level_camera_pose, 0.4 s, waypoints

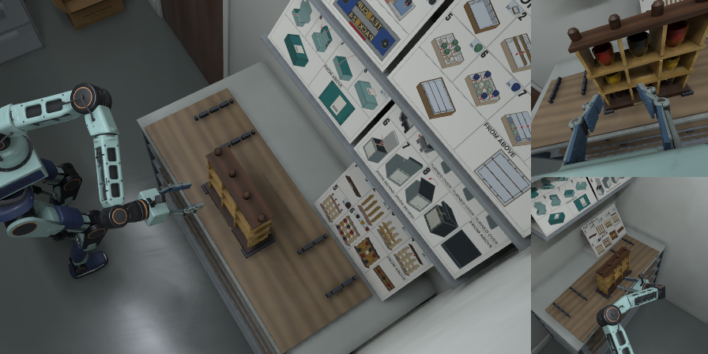R -135 1545 650, 73 50 47, 54 0 -84, 71. Base. Camera 1744, 6 90 43, 100 -7 0
R466886412573550547554500416071 B500500500

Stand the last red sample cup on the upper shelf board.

R460892404573549547554500416138
